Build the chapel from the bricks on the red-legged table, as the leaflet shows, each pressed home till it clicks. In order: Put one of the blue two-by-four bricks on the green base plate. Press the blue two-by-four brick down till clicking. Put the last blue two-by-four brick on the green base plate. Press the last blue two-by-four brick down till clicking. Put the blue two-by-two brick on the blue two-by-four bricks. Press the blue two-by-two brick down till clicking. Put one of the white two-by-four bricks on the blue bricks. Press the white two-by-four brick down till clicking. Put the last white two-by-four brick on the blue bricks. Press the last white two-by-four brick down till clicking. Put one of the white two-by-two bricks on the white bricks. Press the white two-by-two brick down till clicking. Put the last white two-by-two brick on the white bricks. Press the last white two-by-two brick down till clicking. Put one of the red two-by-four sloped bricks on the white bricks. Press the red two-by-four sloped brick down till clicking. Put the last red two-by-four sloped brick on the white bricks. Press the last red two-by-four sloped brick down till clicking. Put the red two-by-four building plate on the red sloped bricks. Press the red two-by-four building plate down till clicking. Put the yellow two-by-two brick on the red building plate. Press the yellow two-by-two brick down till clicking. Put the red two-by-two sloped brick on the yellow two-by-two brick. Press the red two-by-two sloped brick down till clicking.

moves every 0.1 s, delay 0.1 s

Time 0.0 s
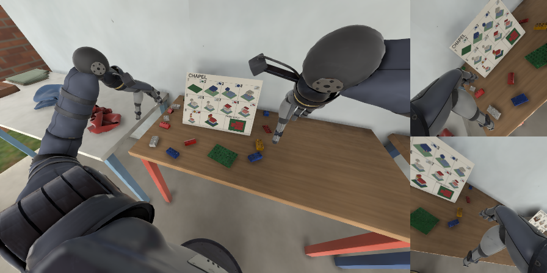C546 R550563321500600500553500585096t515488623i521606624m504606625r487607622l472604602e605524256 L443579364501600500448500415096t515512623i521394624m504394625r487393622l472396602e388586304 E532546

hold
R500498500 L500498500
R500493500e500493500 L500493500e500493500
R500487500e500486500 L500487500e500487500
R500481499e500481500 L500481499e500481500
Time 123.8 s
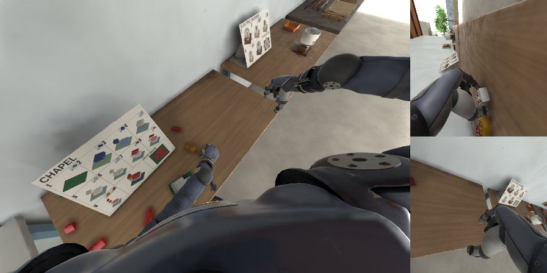C560 R561597344499600500470500596039t515510625i515584626m506543574r490541566l479539560e628528270 L498672325459570559418500443030t515484624i515422626m507456567r490458559l478459553e446631223 E483560

Lm499500506r500501504
Lr500500503l500500503
Lm500500503r500500502l500500502
L499498500499500499500m500500502r500500502l500500502
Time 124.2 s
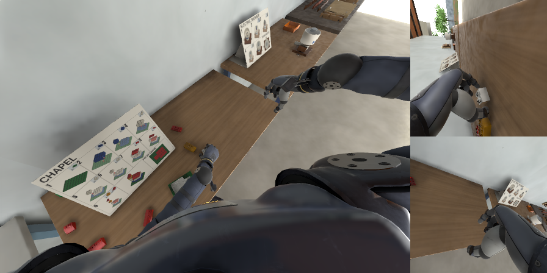C560 R561597344499600500470500596039t515510625i515584626m506543574r490541566l479539560e628528270 L498672325459570559418500443032t515486624i515421626m506456573r490459563l479460557e446631223 E483560

L499492501494502496500
L498486502489504492500
L498482502486505490500r500501501
L498482502485505491500
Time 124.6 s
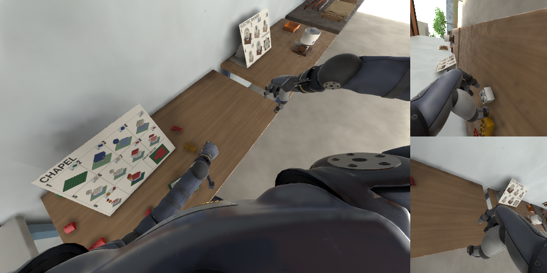C560 R561597344499600500470499596039t515510625i515584626m506543574r490541566l479539560e628528270 L498667325469581550415500447032t515486624i515421626m506456574r490459565l479461559e440631229 E483560

L498482502484505491500r500501501
L496484502484506491500t500499500i500502500
L495489502484506492500i500501500
L495496502484505492500
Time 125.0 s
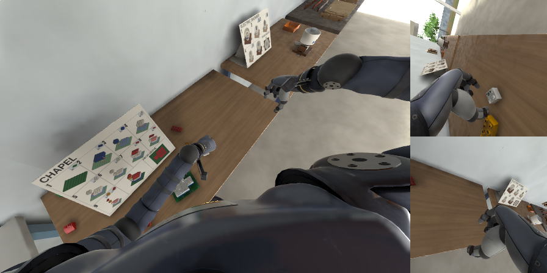C560 R561597344499600500470499596039t515510625i515584626m506543574r490541566l479539560e628528270 L497661325482592534412500453031t515485624i515421626m506456574r490460566l479460559e435629237 E483560

L495499503484505492500
L496500503484505492500e488490525
L496499503484505493500e485488528
L495500502485505494500e490489524
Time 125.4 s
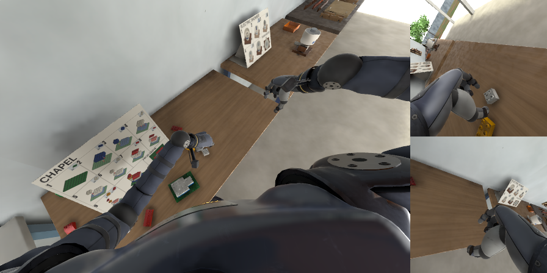C560 R561597344499600500470499596039t515510625i515584626m506543574r490541566l479539560e628528270 L496661325496600509408500461031t515485624i515422626m506456574r490460566l479460559e429625251 E483560

L497500501490503496500
hold
hold
L500499500
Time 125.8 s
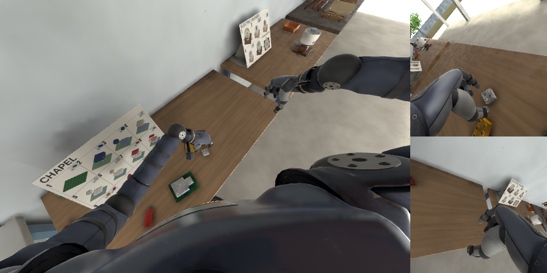C560 R561597344499600500470500596039t515510625i515584626m506543574r490541566l479539560e628528270 L495661325500600500407500464031t515485624i515422626m506456574r490460566l479460559e429623254 E483560

hold
hold
hold
L500499500
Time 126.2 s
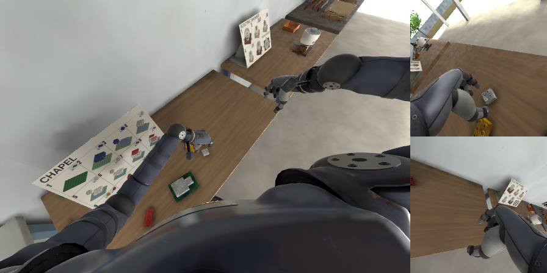C560 R561597344499600500470500596039t515510625i515584626m506543574r490541566l479539560e628528270 L495661325500600500407500464031t515485624i515422626m506456574r490460566l479460559e429623254 E483560

hold
hold
hold
L504507501500498499500
L508513501500497499500
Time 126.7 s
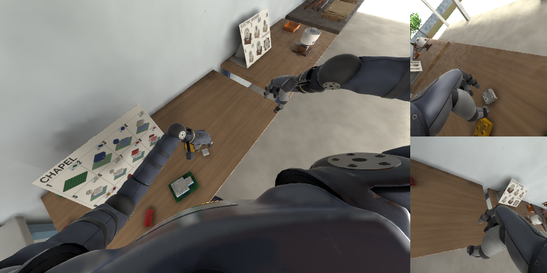C560 R561597344499600500470500596039t515510625i515584626m506543574r490541566l479539560e628528270 L495661325500600500407500464031t515485624i515422626m506456574r490460566l479460559e429623254 E483560

L506516500
L502517500500499500500
L500516500
L500513500
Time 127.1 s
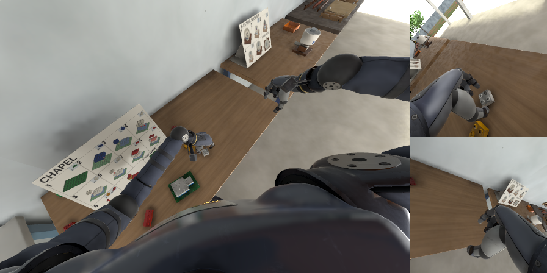C560 R561597344499600500470500596039t515510625i515584626m506543574r490541566l479539560e628528270 L497667326500600500408500461031t515485624i515422626m506456574r490460566l479460559e431624253 E483560

L500508500
L500505499
hold
hold
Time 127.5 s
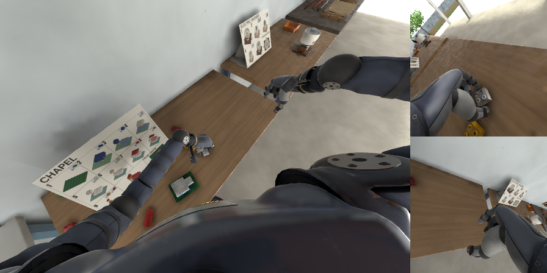C560 R561597344499600500470500596039t515510625i515584626m506543574r490541566l479539560e628528270 L498672326500600500408500461031t515485624i515422626m506456574r490460566l479460559e432624252 E483560

Lt500496500i500505500
Lt500488500i500513500
Li500513500
Lt500490500i500507499
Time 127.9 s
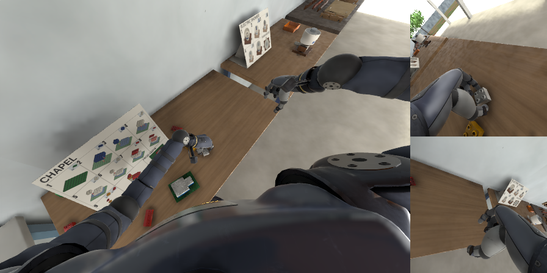C560 R561597344499600500470500596039t515510625i515584626m506543574r490541566l479539560e628528270 L498672326500600500408500461017t515476624i515432626m506456574r490460566l479460559e432624252 E483560

Lt500499500i501504499
Lt501494498i502510497m500500498r500500499l500500499
Lt501488496i502517495m500500497r500500497l500500497
Lt501484495i502517495m500500497l501500497
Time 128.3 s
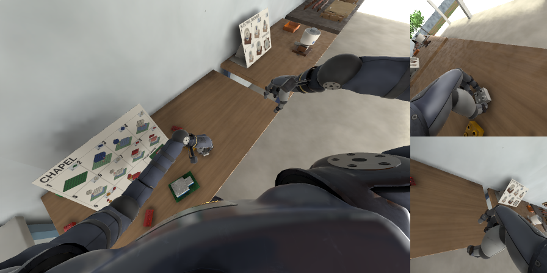C560 R561597344499600500470500596039t515510625i515584626m506543574r490541566l479539560e628528270 L498672326500600500408500461016t515476624i516434625m506456573r490460565l478460559e431624252 E483560

Lt501483496m500500497r500500497
Lm500500497r500500497l501499498
Lm500500497l500500498
Lm500500497r500500497l500500498
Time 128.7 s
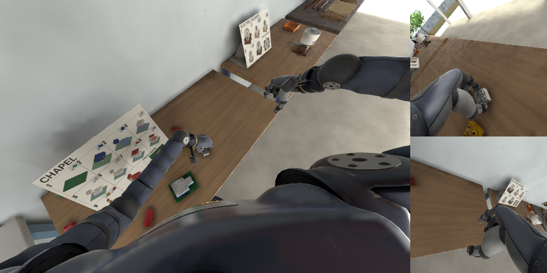C560 R561597344499600500470500596039t515510625i515584626m506543574r490541566l479539560e628528270 L498672326500600500408500461015t515476624i515435625m506456569r490460561l479460555e431624252 E483560

Lm500500497l500500498
L500499500m500500497r500499497l500499498
L500494500
L499487499m500500497l500499498
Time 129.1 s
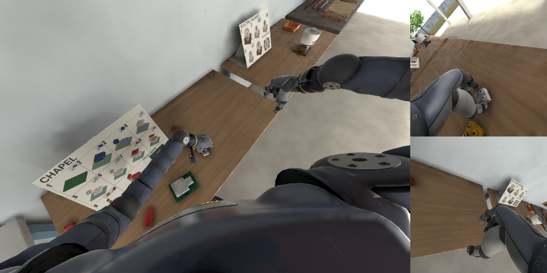C560 R561597344499600500470500596039t515510625i515584626m506543574r490541566l479539560e628528270 L498671326500600500408500461015t515476624i515434625m506456565r490459558l479459553e431624252 E483560

L496477490500497500500r499499499
L491470479500494500500
L484473468500493500500e471502478
L478479459500494500500t502483496m500499499r500499499l500499500e464501471
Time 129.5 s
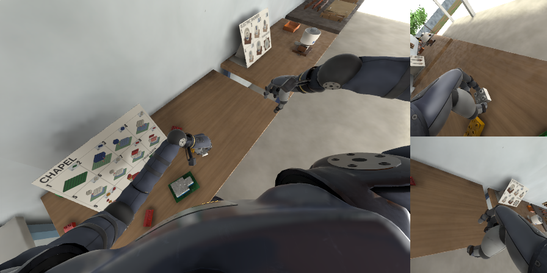C560 R560597344499600500470500596039t515510625i515584626m506543574r490541566l479539560e628528270 L494659318500600501411501454015t515476624i515434625m506456563r490458557l478459551e424625246 E483560

L474485455499495500500
L474487454499495500500
L477491453499495500500
L481495453499496500500
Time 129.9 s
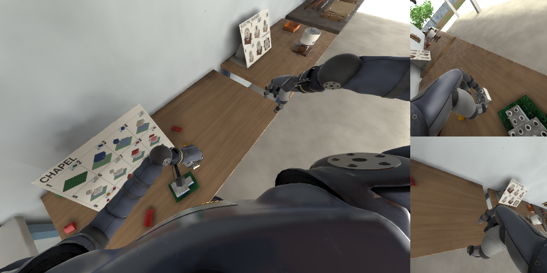C560 R561597344499600500470500596039t515510625i515584626m506543574r490541566l479539560e628528270 L484654300501600501415501448015t515475624i515434625m506455562r490458556l478458551e414625233 E483560

L485499462499497500500
L490500474500498500500
L495501487500499501500
L499501496
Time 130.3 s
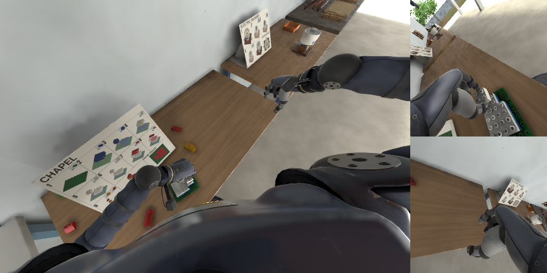C560 R561597344499600500470499596039t515510625i515584626m506543574r490541566l479539560e628528270 L478653286501600501417501444015t516475624i515434625m506455562r490458556l478458551e406623217 E483560

L501500500499500500500
hold
L500500500
hold
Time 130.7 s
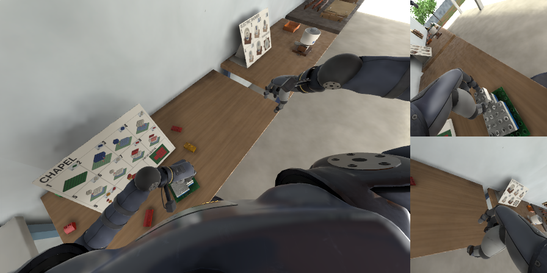C560 R561597344499600500470500596039t515510625i515584626m506543574r490541566l479539560e628528270 L478653285500600500417500444015t516475624i515434625m506455562r490458556l478458551e405622216 E483560

hold
L500501500
hold
L499501499
hold
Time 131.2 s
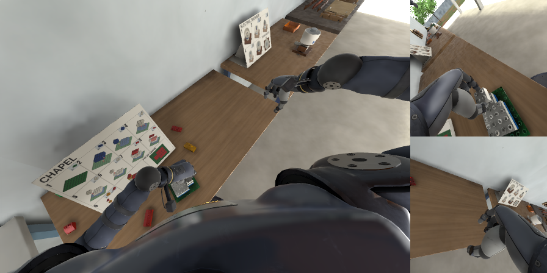C560 R561597344499600500470500596039t515510625i515584626m506543574r490541566l479539560e628528270 L479653285500600500417500444015t516475624i515434625m506455562r490458556l478458551e405622216 E483560

L500500500
hold
L500500501
L499500503
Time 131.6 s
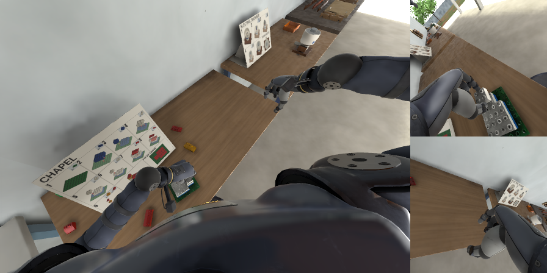C560 R561597344499600500470500596039t515510625i515584626m506543574r490541566l479539560e628528270 L478654285500600500417500444015t516475624i515434625m506455562r490458556l478458551e405622216 E483560

L499502503
L500507501
L500510500
L500511499
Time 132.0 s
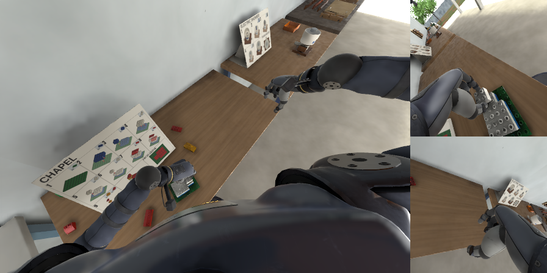C560 R561597344499600500470500596039t515510625i515584626m506543574r490541566l479539560e628528270 L478655286500600500417500444015t516475624i515434625m506455562r490458556l478458551e405622216 E483560

L500509500
L500506500
L500504500
L500504500
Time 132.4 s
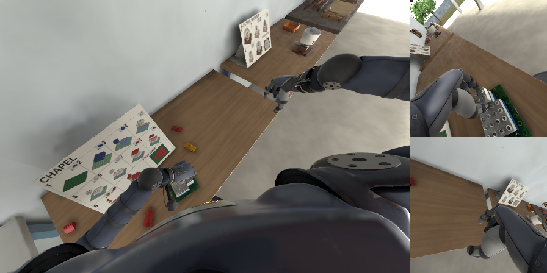C560 R561597344499600500470500596039t515510625i515584626m506543574r490541566l479539560e628528270 L478659286500600500417500444015t516475624i515434625m506455562r490458556l478458551e406622215 E483560

hold
hold
L499499500
L499498500
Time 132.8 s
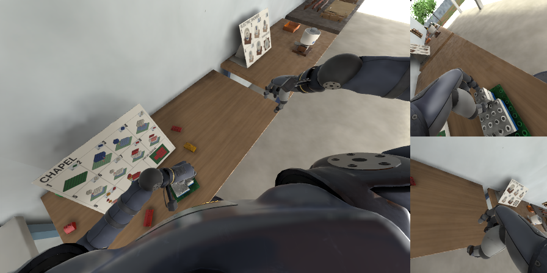C560 R561597344499600500470499596039t515510625i515584626m506543574r490541566l479539560e628528270 L478660286500600500417500444015t516475624i515434625m506455562r490458556l478458551e406622215 E483560

hold
L499500500
L499502500
L500504500t501487497i502512497
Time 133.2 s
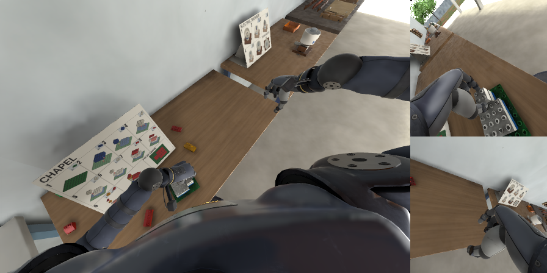C560 R561597344499600500470500596039t515510625i515584626m506543574r490541566l479539560e628528270 L478659286500600500417500444015t516475624i515434625m506455562r490458556l478458551e405622215 E483560

Lt500496499i500504499
L500501499t500501500i500499500
Lt500502500i500498500
Lt500503500i500497500
hold
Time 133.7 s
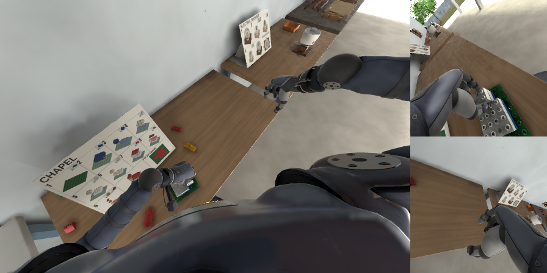C560 R561597344499600500470500596039t515510625i515584626m506543574r490541566l479539560e628528270 L478660286500600500417500444018t515477624i515432625m506455562r490458556l478458551e405622215 E483560

Lt500502500i500498500
Li500497500m500501505r500500503l501502503
L500498500i500497500m500502507r500501504l500501503
L500488500m500502508r500500505l500501504
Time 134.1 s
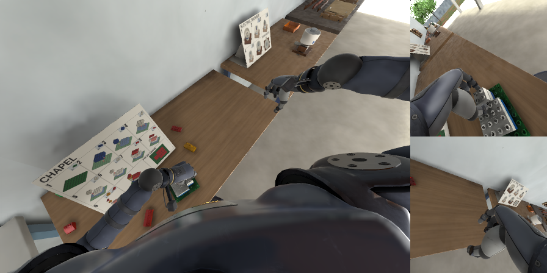C560 R561597344499600500470500596039t515510625i515584626m506543574r490541566l479539560e628528270 L478660286500600500417500444022t515479624i515429625m506456565r490458558l478459553e405622215 E483560

L499479500m500500506r500501504l500501502
L496485497m500499505r500500503l501502504
L492494494m500500502
L488499491m500500502r500500502l501501503
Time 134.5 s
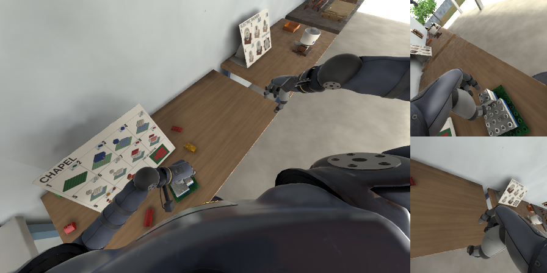C560 R561597344499600500470500596039t515510625i515584626m506543574r490541566l479539560e628528270 L476654284500600500417500444023t515480624i515427625m506457573r490459563l479461558e403621214 E483560

L486500491r500500502
L491503494
L497506498r500501501
L500508500r500501501
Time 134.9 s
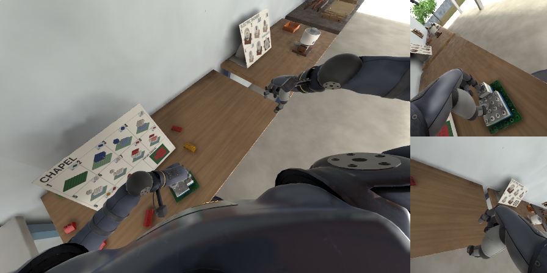C560 R561597344499600500470500596039t515510625i515584626m506543574r490541566l479539560e628528270 L472655282501600500417500444023t515480624i515427625m506457574r490459565l479461559e400619212 E483560

L500509500
L500510500
L499512499e504502496
L498513499i500499501
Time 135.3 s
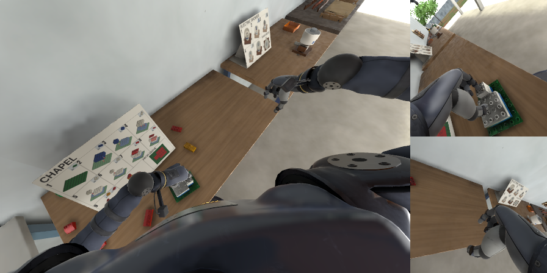C560 R561597344499600500470499596039t515510625i515584626m506543574r490541566l479539560e628528270 L473657283502600501417502444022t515480624i515429624m506457574r490460566l479461559e399619211 E483560

L498513499499500502500i500497501
Li500495502
hold
Li500493502
Li500492502
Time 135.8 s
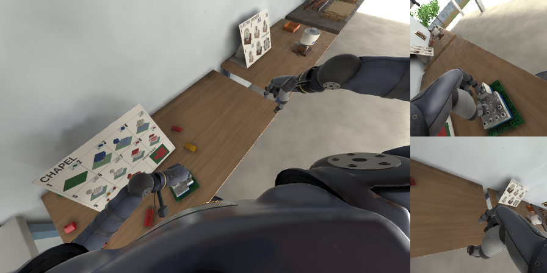C560 R561597344499600500470499596039t515510625i515584626m506543574r490541566l479539560e628528270 L473657283503600503417504444021t515480624i515431624m506457574r490460566l479461559e400619210 E483560

R499501501500499500500t500496500i500504500 L497512498i500491502
R495505500500496500500t500490500i500510500 L497506498
R489511498499492500500 L498498498i500490502
R482517498499487500500 L499488499i500492502
R477520499500484500500i500502500 L499479503
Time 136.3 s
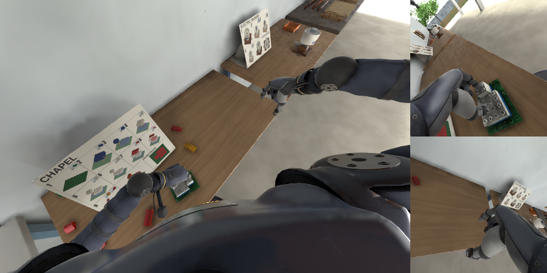C560 R557600343500600500462500592052t515501625i515593626m506543574r490541566l479539560e628532273 L472656282501600501417501444025t515480624i515423626m506457574r490460566l479461559e400619211 E483560

R474522497500482500500 L490483516499501501500i500504499
R471523495500482500500 L480492530t500505501i500502499
R467525491500482500500 L467495533500495500500t500511501i500494499
R465526486500482500500 L459492529500488500500t500510500
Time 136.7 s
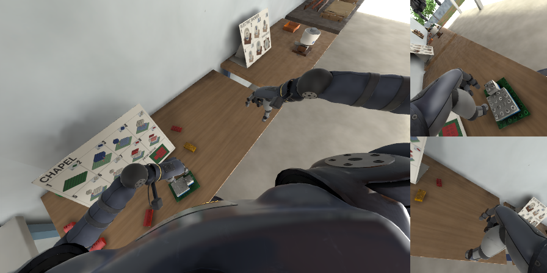C560 R547609342500600499441500581054t515500625i515594626m506543574r490541566l479539560e628543280 L468650289500600500417500445025t515481624i515424626m506457574r490460566l479461559e397618218 E483560

R465526480501483500500 L457483519500484500500
R466525476501483500500 L458474510500482500500e485488490
R467525474500482500500 L460468503500482500500
R468525474500482500500 L462465501500482500500
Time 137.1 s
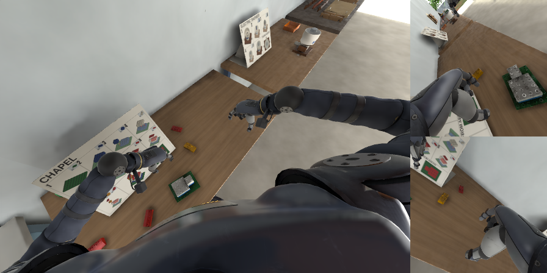C560 R532620334500600500422500563054t515500625i515594626m506543574r490541566l479539560e624560288 L450643298500600500431500428039t515490624i515416626m506457574r490460566l479461559e390613216 E483560

R468525474500483501500 L463463500500482501500
R470525475500483500500 L464463498500482501500
R477522480500486500500 L463463496500482500500
R485516487500491500500 L462463495500482500500
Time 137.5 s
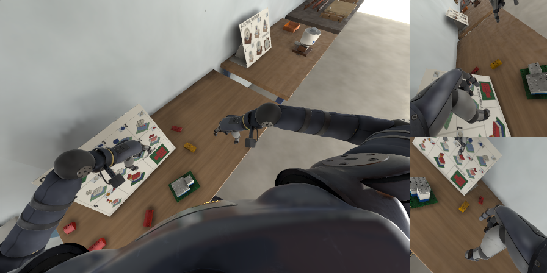C560 R518632322500600500408500540054t515500625i515594626m506543574r490541566l479539560e617577292 L433627298500600500453500412039t515491624i515416626m506457574r490460566l479461559e382605212 E483560

R493509493500496500500 L462464495499482500500e486481492
L461466495499482501500e488482492
L460468494500482501500e489481490
L459469493500482500500e490483489
